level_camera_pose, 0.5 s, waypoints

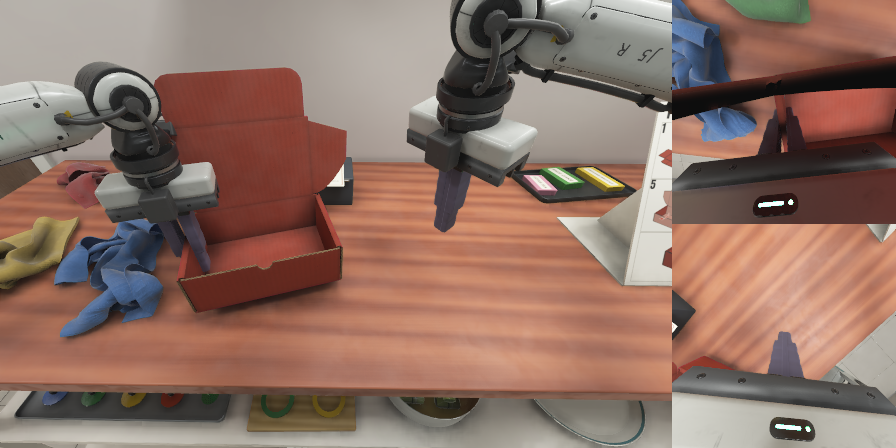R 165 264 324, 14 98 13, 58 2 -82, 0. L -228 343 309, 0 100 -1, 96 0 28, 9. Base. Camera 394, 0 64 77, 100 0 0
R541566331514598513558502418000 L443586327500600499596500528009 B500500500

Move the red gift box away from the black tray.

R563569350529594515547500412024 L444592328500600500596500527026
